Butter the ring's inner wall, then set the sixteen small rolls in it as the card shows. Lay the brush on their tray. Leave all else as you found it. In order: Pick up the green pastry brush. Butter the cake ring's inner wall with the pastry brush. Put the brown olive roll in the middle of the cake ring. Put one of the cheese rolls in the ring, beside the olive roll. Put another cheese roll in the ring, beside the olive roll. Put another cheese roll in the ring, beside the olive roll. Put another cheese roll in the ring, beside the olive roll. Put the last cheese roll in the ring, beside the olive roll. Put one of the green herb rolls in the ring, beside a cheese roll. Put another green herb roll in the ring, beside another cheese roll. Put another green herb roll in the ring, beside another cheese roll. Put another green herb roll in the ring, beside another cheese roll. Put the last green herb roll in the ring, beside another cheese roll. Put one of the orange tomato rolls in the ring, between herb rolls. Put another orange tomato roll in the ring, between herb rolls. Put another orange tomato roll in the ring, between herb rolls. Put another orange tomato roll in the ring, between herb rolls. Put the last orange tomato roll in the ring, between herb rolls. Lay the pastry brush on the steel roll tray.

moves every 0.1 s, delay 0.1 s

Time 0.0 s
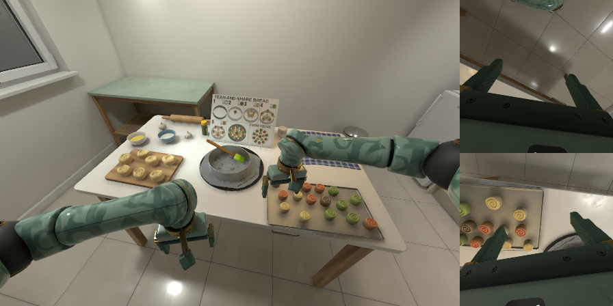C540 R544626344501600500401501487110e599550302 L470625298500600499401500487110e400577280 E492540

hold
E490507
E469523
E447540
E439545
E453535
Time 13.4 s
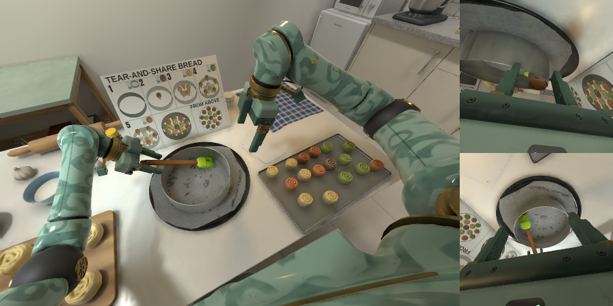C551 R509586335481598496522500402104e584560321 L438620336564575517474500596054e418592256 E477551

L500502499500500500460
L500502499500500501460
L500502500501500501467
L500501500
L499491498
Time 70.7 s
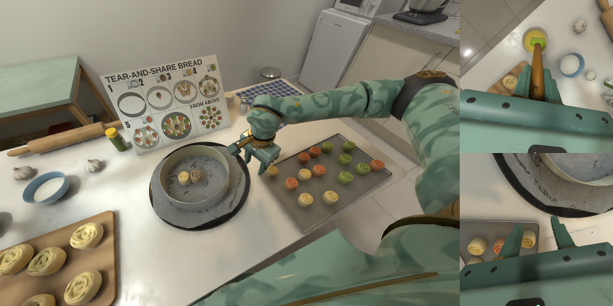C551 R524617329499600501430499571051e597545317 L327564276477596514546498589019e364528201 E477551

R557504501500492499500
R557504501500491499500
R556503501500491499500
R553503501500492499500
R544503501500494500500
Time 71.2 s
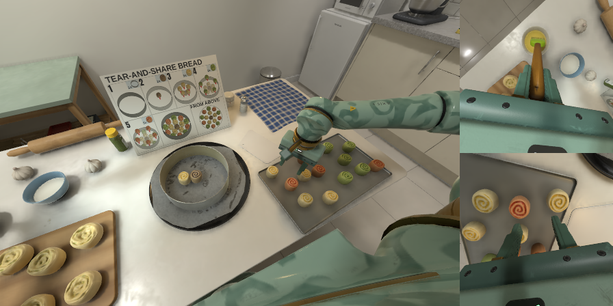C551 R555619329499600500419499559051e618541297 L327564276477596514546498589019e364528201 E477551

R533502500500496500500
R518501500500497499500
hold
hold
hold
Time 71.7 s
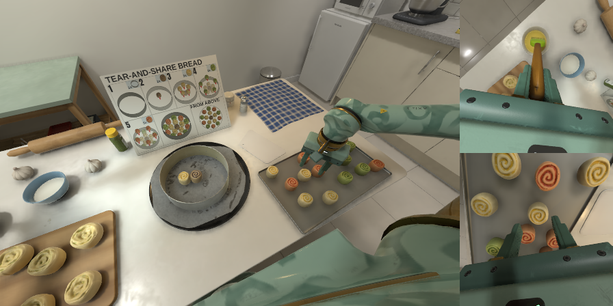C551 R567620329500600500415499553051e622539290 L327564276477596514546498589019e364528201 E477551

R498514500500501500500
R496529501500501500497
R497530501
R499523500500500500497
R500512499
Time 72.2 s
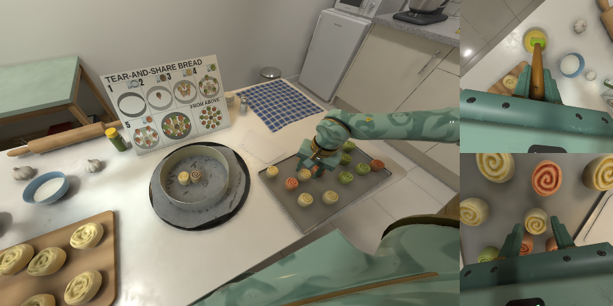C551 R565630330500600500416500554045e619542295 L327564276477596514546498589019e364528201 E477551

hold
hold
R501499500500500500497
R501499500500500500496
hold
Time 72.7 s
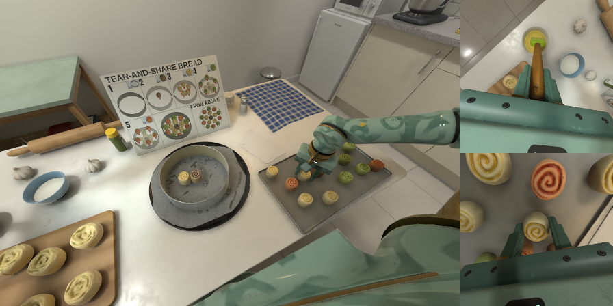C551 R566632330500600500416500554042e619543295 L327564276477596514546498589019e364528201 E477551

R500500500500500500497
hold
hold
R500497500
R500481500
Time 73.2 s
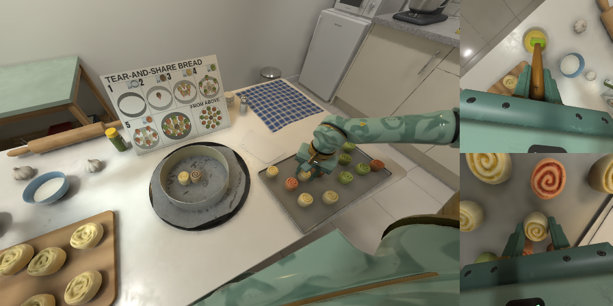C551 R566632330500600500416500554039e619543295 L327564276477596514546498589019e364528201 E477551

R499463500500500500497
R493454499500499500496
R485456500500498500509
R471468502500495500497
R457483504500493500500e476500534
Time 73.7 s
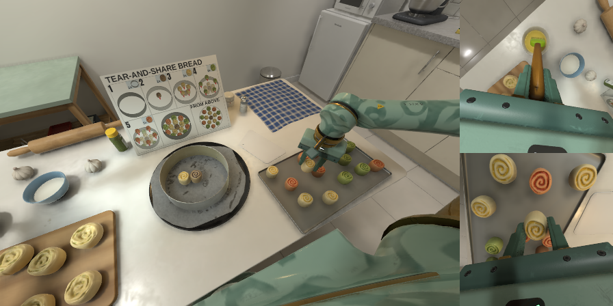C551 R561613330500600500415500552037e619540295 L327564276477596514546498589019e364528201 E477551

R449493505500493500500e468502541
R448498505500492500500
R447501503499492500500
R447501504500492500500
R446501504500492501500
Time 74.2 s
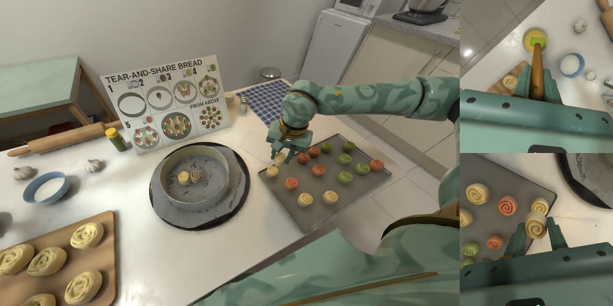C551 R533611333500600499408501540035e598542317 L327565276477596514546498589019e364528201 E477551

R446501504500492501500
R447501504501492501500
R447500505501492501500
R447500505500492501500
R447501504500492500500
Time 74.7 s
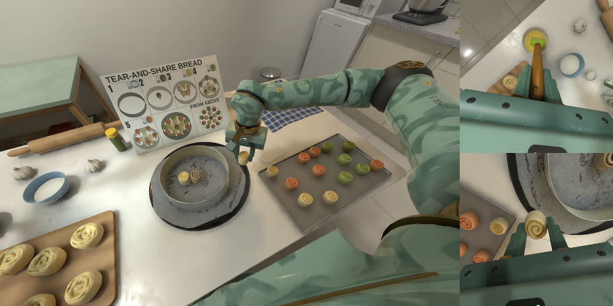C551 R504612336500600500403500525035e571544329 L327565276477596514546498589019e364528201 E477551

R447501504501492501500
R447501505501492501500
R447501505500492501500
R450501504500493501500
R459500504501494501500
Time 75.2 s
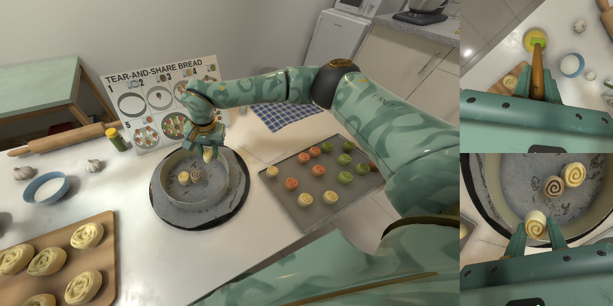C551 R475613339501600499401501511035e543545330 L327565276477596514546498589019e364528201 E477551

R469500503501495501500
R484500502
R496500501
hold
hold
